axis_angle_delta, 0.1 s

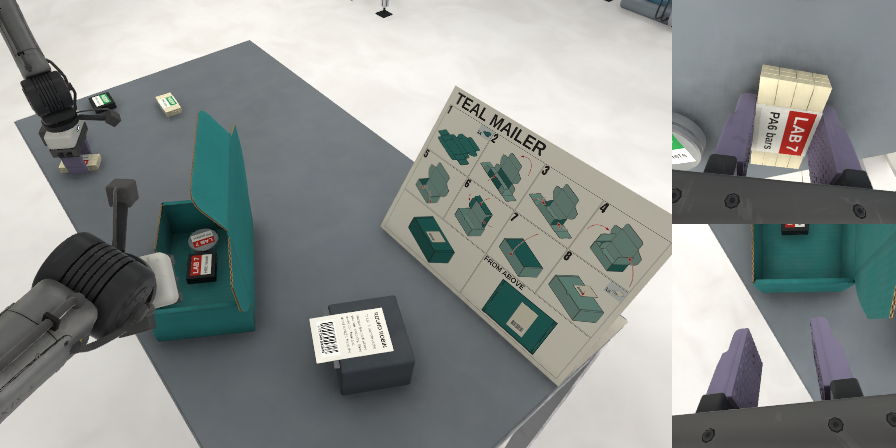R 437 -185 251, 2 58 -82, 100 4 5, 40. L 223 400 15, 0 0 -100, -12 -99 0, 40. Base. Camera 575 -587 751, 16 66 -73, 97 -23 0

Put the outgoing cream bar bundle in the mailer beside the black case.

left position: 0.2 -0.5 0.8; rotation: 0.01 -0.01 -1.00 0.5; gripper: 3.7
